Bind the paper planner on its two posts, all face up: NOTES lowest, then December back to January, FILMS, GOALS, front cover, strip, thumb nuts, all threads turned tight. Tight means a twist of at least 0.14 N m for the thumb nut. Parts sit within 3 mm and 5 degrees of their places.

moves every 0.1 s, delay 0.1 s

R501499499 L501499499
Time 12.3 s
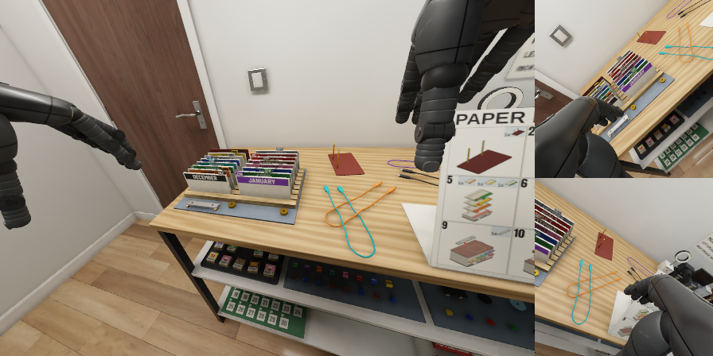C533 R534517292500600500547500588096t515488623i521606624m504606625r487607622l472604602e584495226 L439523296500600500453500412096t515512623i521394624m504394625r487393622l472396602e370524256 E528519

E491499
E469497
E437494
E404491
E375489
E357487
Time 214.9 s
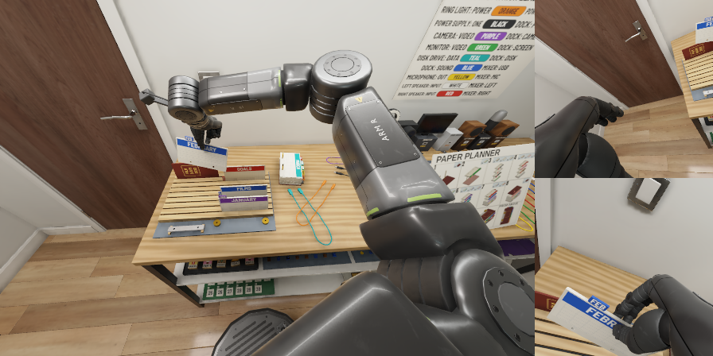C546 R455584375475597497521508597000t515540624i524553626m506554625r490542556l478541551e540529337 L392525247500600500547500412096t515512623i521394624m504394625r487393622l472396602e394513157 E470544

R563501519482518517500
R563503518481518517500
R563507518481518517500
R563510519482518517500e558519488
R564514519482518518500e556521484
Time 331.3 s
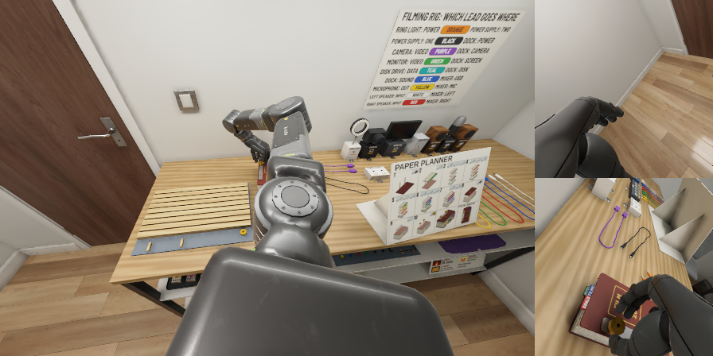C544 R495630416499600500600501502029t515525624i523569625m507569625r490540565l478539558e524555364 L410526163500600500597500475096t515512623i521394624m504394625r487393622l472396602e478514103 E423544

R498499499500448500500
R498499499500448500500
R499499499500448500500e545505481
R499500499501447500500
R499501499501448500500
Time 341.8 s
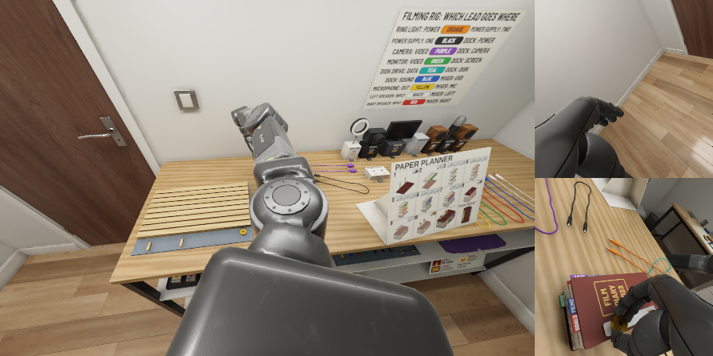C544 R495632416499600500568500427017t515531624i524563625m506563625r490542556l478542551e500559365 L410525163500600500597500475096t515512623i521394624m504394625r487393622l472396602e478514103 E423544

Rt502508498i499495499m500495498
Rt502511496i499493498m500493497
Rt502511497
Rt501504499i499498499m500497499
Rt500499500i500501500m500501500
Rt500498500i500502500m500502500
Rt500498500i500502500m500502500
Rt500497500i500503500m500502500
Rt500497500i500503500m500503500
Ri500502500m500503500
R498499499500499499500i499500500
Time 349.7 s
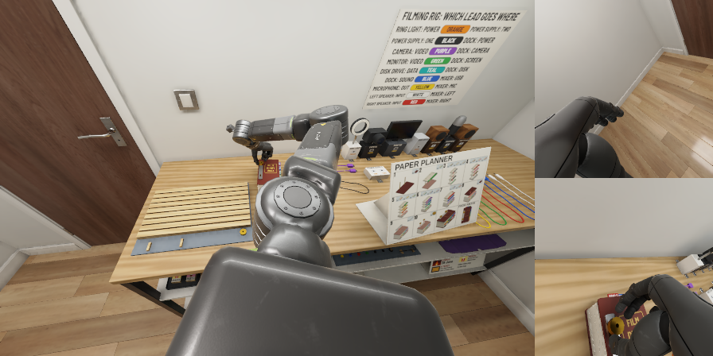C544 R495630416500600500552500585029t515525624i524569625m506569626r491541566l479539559e546557356 L410525163500600500597500475096t515512623i521394624m504394625r487393622l472396602e478514103 E423544

R500503499500447500500e539500476
R500504499500452500500
R500505500501462501500
R500504501501475501500e512497491
R500502501500488501500
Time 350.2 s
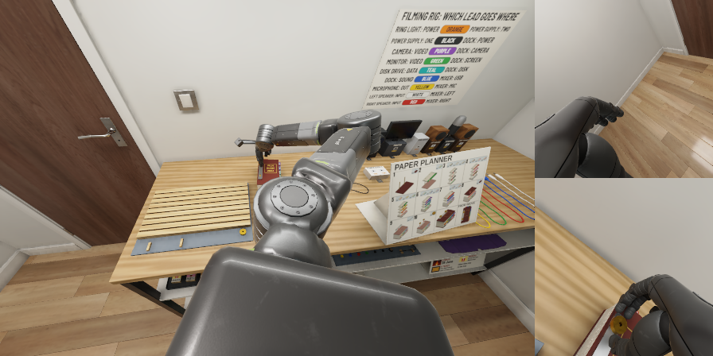C544 R495632416501600501481500598029t515525624i524569625m506569626r491541566l479539559e558555348 L410525163500600500597500475096t515512623i521394624m504394625r487393622l472396602e477514103 E423544

R499500500
hold
R499500499500500500500
hold
R499499500t500501500i500498500m500498500
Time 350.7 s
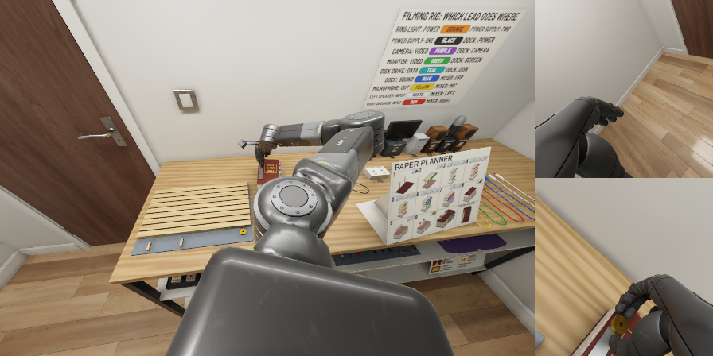C544 R495632416500600500478500597029t515525624i524569625m506569626r491541566l479539559e559555347 L410525163500600500597500475096t515512623i521394624m504394625r487393622l472396602e477514103 E423544

Rt500504500i500495500m500494500
hold
R499499499500503500500t500504500i500495500m500495500
R499499499500507500500i499498500m500498499
R498499499500514500500t502518495i498492498m500491496r500500498l500500499
R498499500500521499500t504531487i497486494m499484492r499500497l500500497
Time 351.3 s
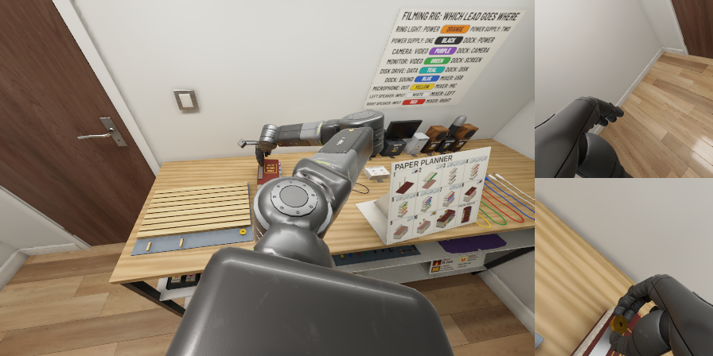C544 R495632416500600500484500599020t515529624i524563625m506564626r491541566l479539559e558555348 L410525163500600500597500475096t515512623i521394624m504394625r487393622l472396602e477514103 E423544

R499500500500535499500i498486494l501500497e482506513 Le501500500
R499499500500550500500t503526489i499487495m499484493r500500497
R499499500500559500500t502521492i499490497m500486494r500500497l501501497
R499499500500561499500e450500525
R499499500500563499500t501519494i498492498m499489496r500500497
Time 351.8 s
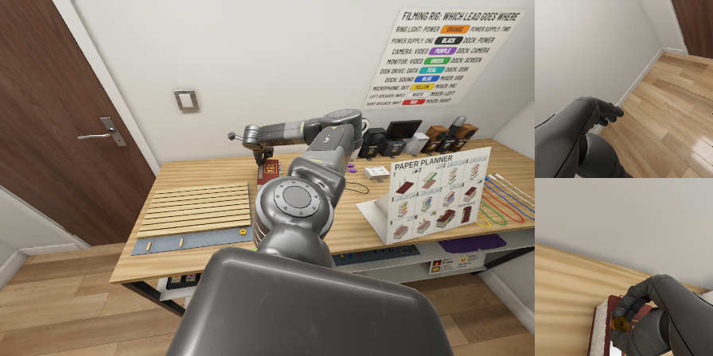C544 R495633416499600500557500582016t516532624i524561624m507563625r490541562l479540555e541557358 L410525163500600500597500475096t515512623i521394624m504394625r487393622l472396602e478514104 E423544

R499499500500562499500t500516495i499493498m499490497r500501497l500500498
R499499500499562499500t500513496i499495499m499491497l500500498
R499499499499561500500t501511497i499496499m500492497r500501497
R499499499500560500500t501509497i499497499m500493497l500501499
R499499499500558499500t501509498m500494498r500501498l500501499
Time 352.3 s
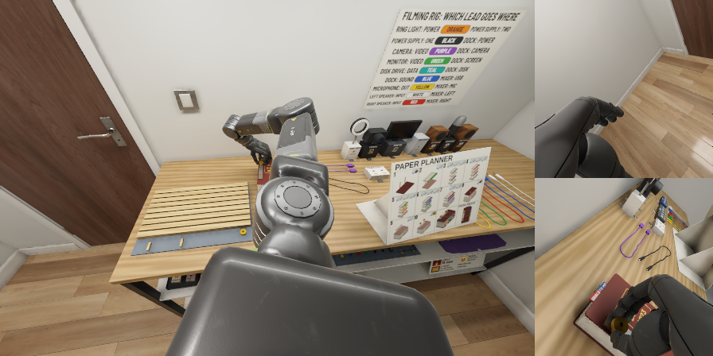C544 R495632416500600500599500488017t515531624i523561625m506563625r490542558l479540552e515555365 L410525163500600500597500475096t515512623i521394624m504394625r487393622l472396602e478514103 E423544

R498498499500550500500t500509498i500497499m500493498
R498498500500540500500t501512497i500496499m499492497r499501499l500501499
R498499500500525501500t501513497
Rt501511497
Rt500509497i499496499m500492497
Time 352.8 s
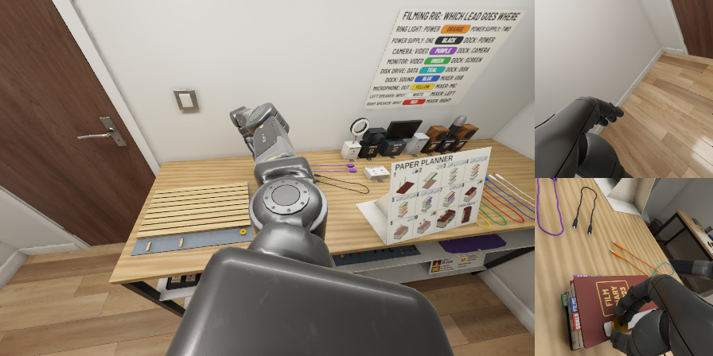C544 R495632416500600500568500427017t515531624i524562625m506563626r490543556l478542551e500560365 L410525163500600500597500475096t515512623i521394624m504394625r487393622l472396602e478514103 E423544

Rt500507498m500493497
Rt499506498i499497499m500494498
Rt500504499i500498500m500496499
Rt500501500i500499500m500499500
Rt500499500i500501500m500501500
Rt500499500i500501500
Rt500498500i500502500m500502500
R499499499t500498500i500502500m500502500
Rt500497500i500504500m500504500
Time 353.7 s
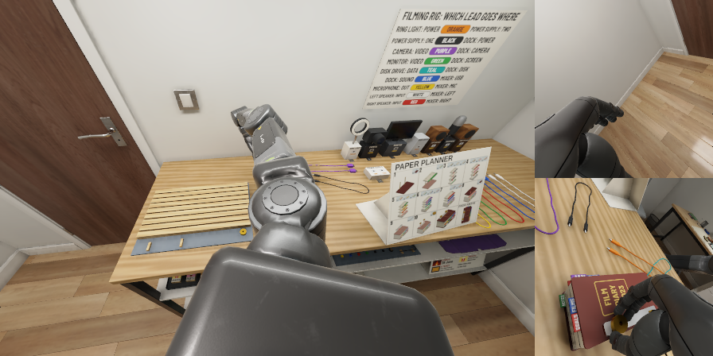C544 R495632416500600500569500427022t515529624i524565626m506566626r489543556l478542551e500560365 L410525163500600500597500475096t515512623i521394624m504394625r487393622l472396602e478514103 E423544

Ri500504499m500503499
Rt500498500r500499502l500499501
Ri500501500l500499504
R499498500500498499500t500499500r500498506l500499503
R499496499500488499500t500499500r500499504l501499505e508488502
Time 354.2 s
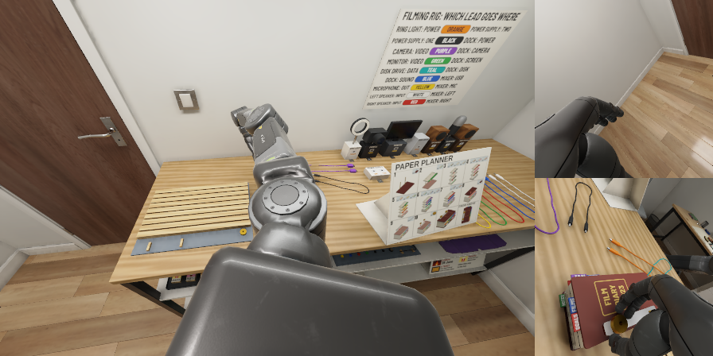C544 R495632416500600500569500427028t515526624i524569625m506569625r490542558l478541553e500560365 L410525163500600500597500475096t515512623i521394624m504394625r487393622l472396602e478514103 E423544

R499495499500475500500e523484503
R500495498500461500500r500500502l500500503
R499494499500452500500r500500502l500500502
R498494499500448500500i499500500
R498495499500448500500r500500502l501500501
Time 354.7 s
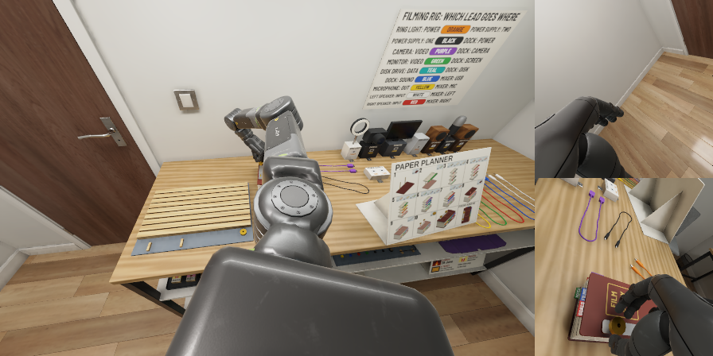C544 R495631416500600500595500469029t515525624i524568625m506569625r490541563l478540557e513554366 L410525163500600500597500475096t515512623i521394624m504394625r487393622l472396602e478514103 E423544

R498497499500447500500r500500502l501500501
R498498499500448500500
R499499499500448500500r500500502l500499501e546506485
R499499498500447500500
R499500498500447501500e548504478
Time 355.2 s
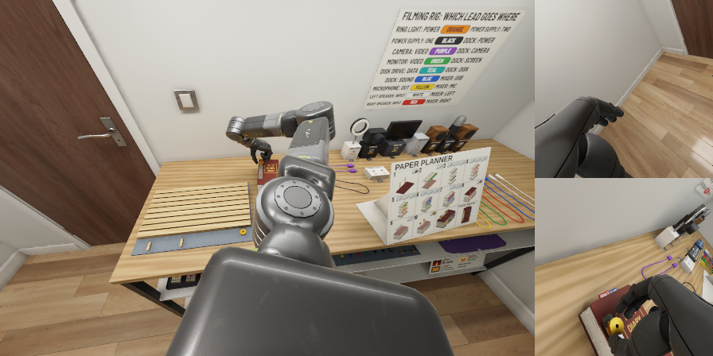C544 R495630416500600499576500565029t515525624i523569625m506569625r490540566l478539559e541556358 L410525163500600500597500475096t515512623i521394624m504394625r487393622l472396602e478514103 E423544

R500501499500448501500
R500503499500448501500e540500476
R500504499501450500500
R499505500501459500500e523498484
R499505500500472501500
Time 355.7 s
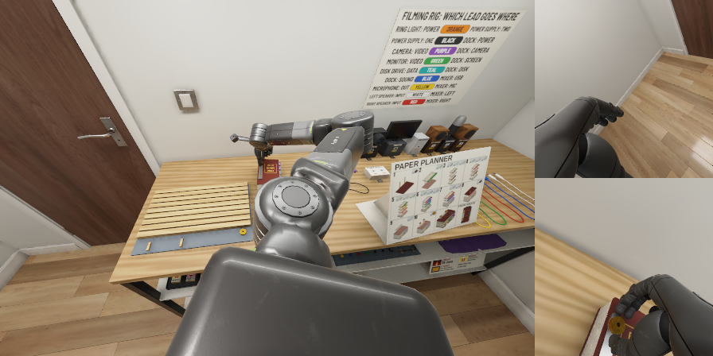C544 R495631416501600500496500600029t515525624i523569625m506569625r490540566l478539560e557556348 L410525163500600500597500475096t515512623i521394624m504394625r487393622l472396602e478514104 E423544

R499503501500486501500
hold
hold
hold
Rt500502500i500497500m500496500
R499500498499501500500t500504500i500495500m500495500
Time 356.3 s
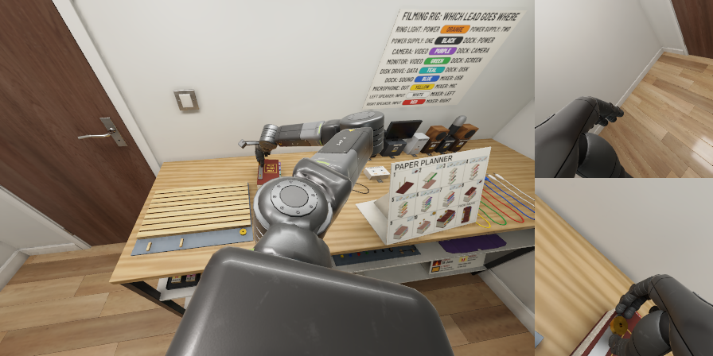C544 R495632416500600500478500597029t515525624i523569625m506569625r490540566l478539560e559555347 L410525163500600500597500475096t515512623i521394624m504394625r487393622l472396602e478514103 E423544

R499500498499504500500m500495500
R499499499500508500500t500504500i500496500m500496500
R499499500500515500500i500498499m500498499
R499499499500523500500t502516495i499492497m500492496r500500498l501500498
R498499499500538500500t503528489i498486495m499486494r500500497e480505513
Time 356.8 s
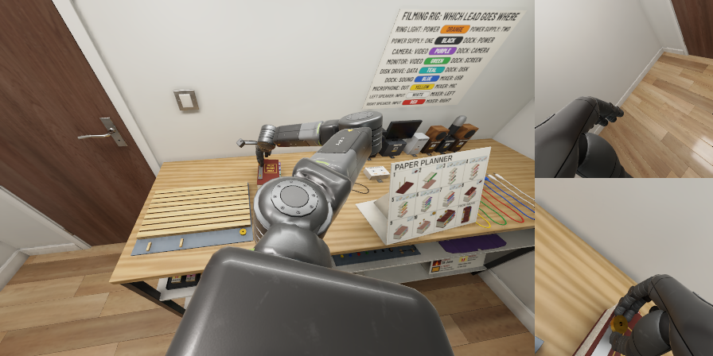C544 R495633416500600499493501600020t515529624i523563625m506564625r490540566l478539559e556556349 L410525163500600500597500475096t515512623i521394624m504394625r487393622l472396602e478514103 E423544

R498499500500553499500t504529487i498486495m499485493l501501497
R499499500500560499500t503525490i498487496m499486494r500500497e457504524
R499498500500562499500t503526490i498487496m500485494r500500497l501501497
R499498500499562499500t502524491m500486494
R500499500499562499500t502522492i498489496m500488495r500500497l500500498
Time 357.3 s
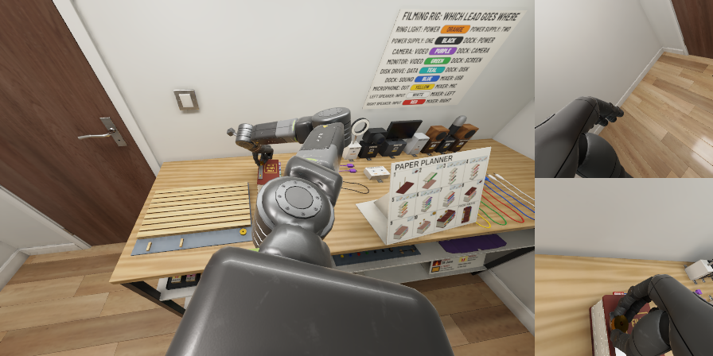C544 R495633416499600500577501564015t515532624i524561625m506563625r490540562l479540555e535556361 L410525163500600500597500475096t515512623i521394624m504394625r487393622l472396602e478514103 E423544

R500499499499561499500t501517494i499492497m500491496l500500498
R500498499500560499500t501513496i499494499m500493498r500501497l500500498
R499498499500559499500t501511497i499496499m500494498r500501497l500501498
R499498499500557499500t501510497i499497499m499495498l500501498
R499498499500548500500t501508498m499496498r500501498
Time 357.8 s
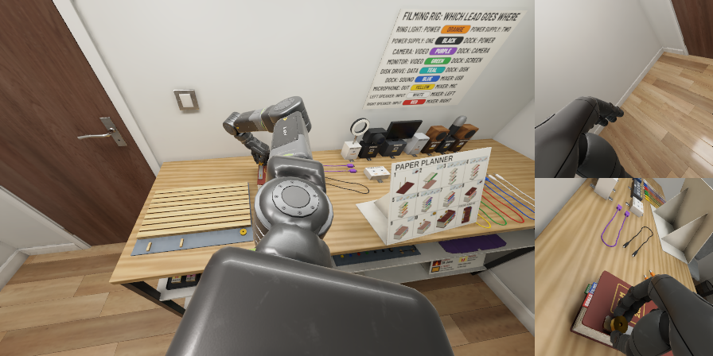C544 R495633416500600500593500464017t515530624i524561625m507563625r490541558l478541552e509556366 L410525163500600500597500475096t515512623i521394624m504394625r487393622l472396602e478514103 E423544

R499498500500536500500l500501499
R499498499500521500500t501511497i499495499m500494498r500501499
Rt502516495i499494498m500492497r500501499
Rt501512497i499495499m500493498
R498499499500500500500
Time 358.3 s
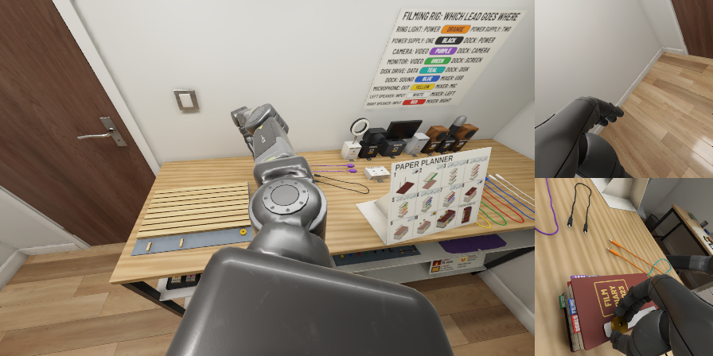C544 R495633416500600500568500427017t515531624i524562625m506563625r490542556l478542551e501560365 L410525163500600500597500475096t515512623i521394624m504394625r487393622l472396602e478514103 E423544

Rt501513496m500493497
Rt501509498i499496499m500495498
Rt501505498i500498499m500497498
Rt500501500i500499500m500499500
Rt500499500i500501500m500501500
R499498499t500499500i500501500m500501500
Rt500498500i500502500m500502500
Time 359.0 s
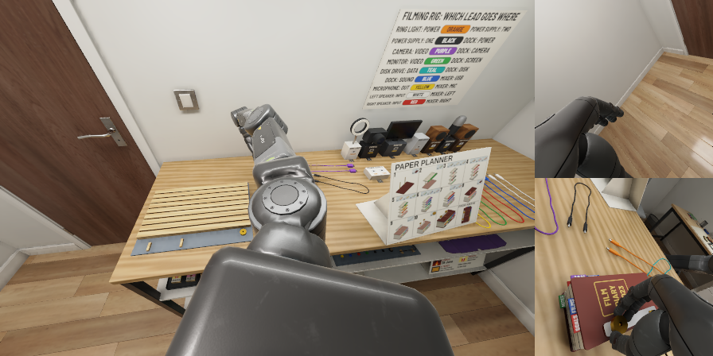C544 R495633416500600500568500427020t515529624i524563626m507565626r490542556l478542551e500560365 L410525163500600500597500475096t515512623i521394624m504394625r487393622l472396602e478514103 E423544

Rt500497500i500502500m500503500
R499499500t500496500i499504500m500504500
Rt500498500
R499499499500500500500t500499500i500503500r500500503l501498502
Rr500499504l501497503
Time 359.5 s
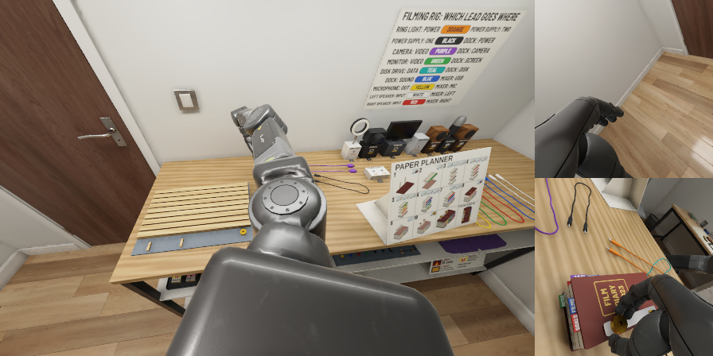C544 R495633416500600500568500427028t515526624i523568625m507569625r490542556l478542551e500560365 L410525163500600500597500475096t515512623i521394624m504394625r487393622l472396602e478514103 E423544

R499498499500496500500t500499500r500498507l501498506
R499496500500485500500r500499504l500499505
R500495499500472500500r500500504
R500494498500459500500r500500502l500500502
R499494499500450500500r500500502l500500502
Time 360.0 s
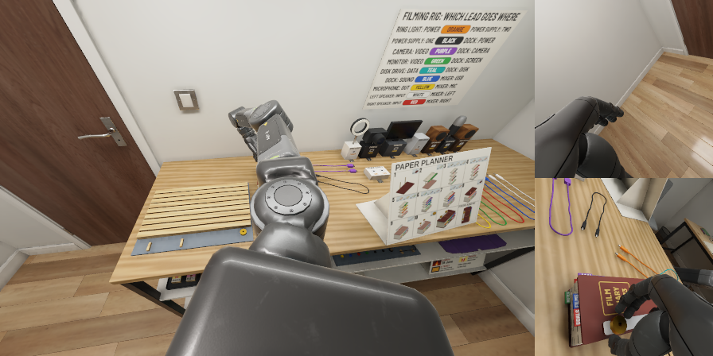C544 R496631416500600499585500448029t515525624i524569626m507569625r490541563l478539557e510555366 L410525163500600500597500475096t515512623i521394624m504394625r487393622l472396602e478514103 E423544

R498494499500446501500r500500502
R498496499500446501500r500500502
R498498499501445500500r500499501
R498500499501446500500e546507486
R498503498500447500500
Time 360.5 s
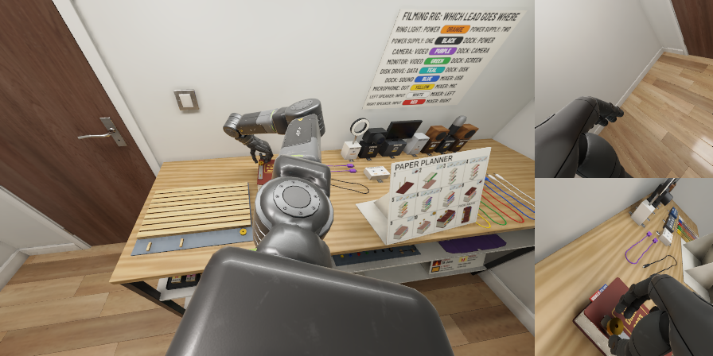C544 R495630416500600499592500539029t515525624i524569626m507569625r490540566l478539559e533555361 L410525163500600500597500475096t515512623i521394624m504394625r487393622l472396602e478514103 E423544

R499505498500450500500
R500505499501460500500e532503485
R499504499501474500500
R498502499500488501500
hold
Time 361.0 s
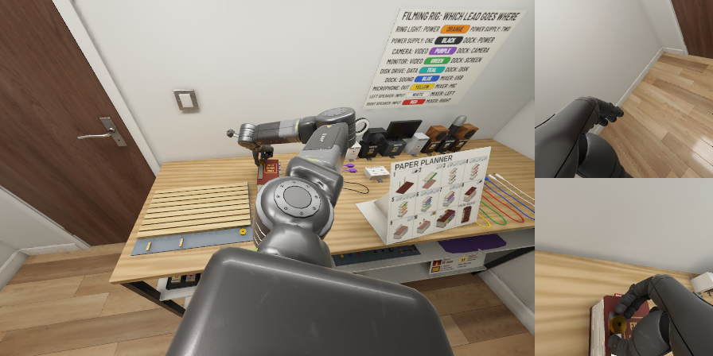C544 R495632416500600500547500588029t515525624i524569626m507569625r490540566l478539559e547557355 L410525163500600500597500475096t515512623i521394624m504394625r487393622l472396602e477514104 E423544

R499500500500500500500
hold
Rt500501500i500498500m500498500
R500499500t500504500i500494500m500494500
hold
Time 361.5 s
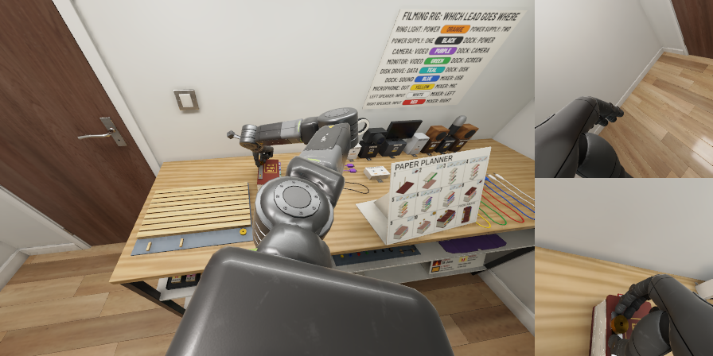C544 R495632416500600500546500589026t515526624i524567626m507567626r490540566l478539559e547557355 L410525163500600500597500475096t515512623i521394624m504394625r487393622l472396602e478514103 E423544

R500499500501503500500t500504501m500495500
R499499500501507500500t500503501
R499499500500514499500t501508498i499495498m499495498
R499499500500521499500t502518494i498490497m499491496r500500497l501501498
R499499500500533500500t502514495i499493498m499494497
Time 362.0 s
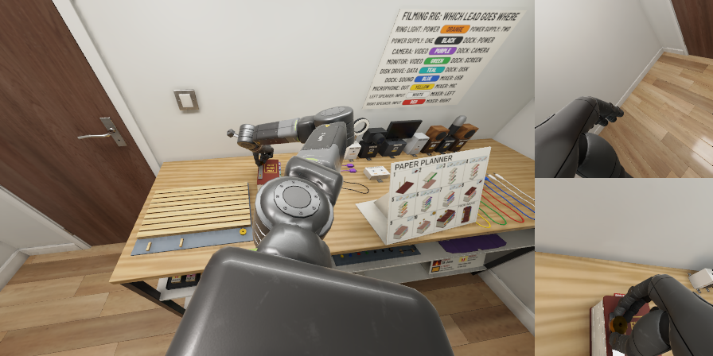C544 R495632416500600500561500579018t515529624i523562625m506562625r490540565l479539559e542556358 L410525163500600500597500475096t515512623i521394624m504394625r487393622l472396602e478514104 E423544

R499499500500544500500t502514496i499492498m500493498r500500497l501501497
R498499500500550500500r500500497
R498498500500551499500t502515496r500500497l500500498
R499498500500552500500t503513496i499493498m500494498r500500497l500500498
R499499501500552500500t503511497i499495499m500495498r500500497l500500498
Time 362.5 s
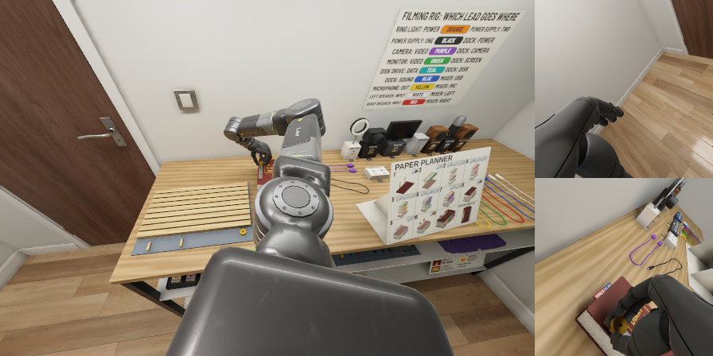C544 R495632416500600500600500508017t514529624i524561625m506561625r490540560l479540555e522555364 L410525163500600500597500475096t515512623i521394624m504394625r487393622l472396602e478514103 E423544

R499499501500553500500t503509498i499496499m500496498l500501498e454500505
R499498500500552500500t503508499i499497500m500497499r500501498l500501498
R498498501500545500500t503507498m500498499l500501498
R498499501500535500500t503506499i500497499r499502499l500500499
R498499501501521501500t503504499i500498499r499501500l500500501
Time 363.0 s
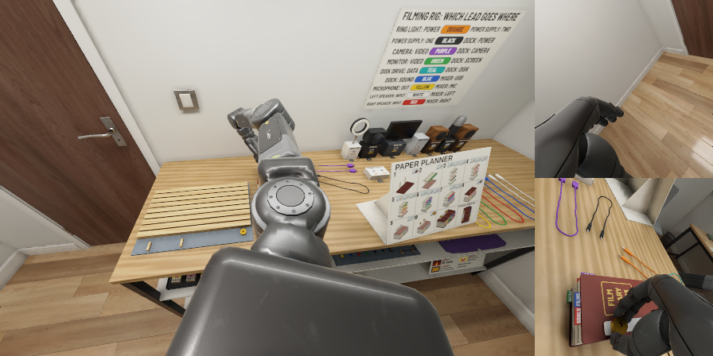C544 R496632416501600500574499433018t515530624i524562626m507563626r490541558l478541552e502558365 L410525163500600500597500475096t515512623i521394624m504394625r487393622l472396602e478514103 E423544

R498499500501509501500t501502499m500497499r499501502l500499502
Rr500500503l501499502
Rt500504499i499497499m499494498
Rt500508498i499496498m499492497r501500500
Rt500505499i500497499m500495498r500500499l500500499
R498499499500500500500t500501500i500499500m500499500
